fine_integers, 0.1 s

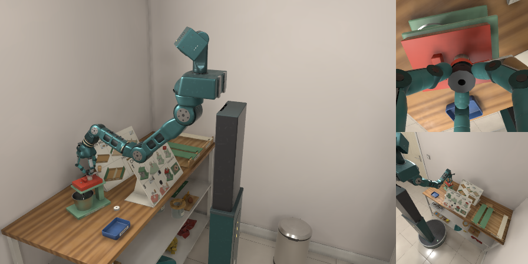R 640 7 1059, 0 -1 -100, -89 -45 0, 27, tips 0 -22 152, 19 11 152, -19 11 152. Base. Camera -343 1187 1861, 28 -89 -37, -95 -31 2
64050,694,105874,26746,-16390,129,2687,0,-2214,15169,1861,1075,15193,-1868,1078,15168,0,0,0

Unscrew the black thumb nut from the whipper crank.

64106,610,105864,29852,-9699,141,953,0,486,13669,-1439,-825,12793,1332,-822,12868,4,0,-1
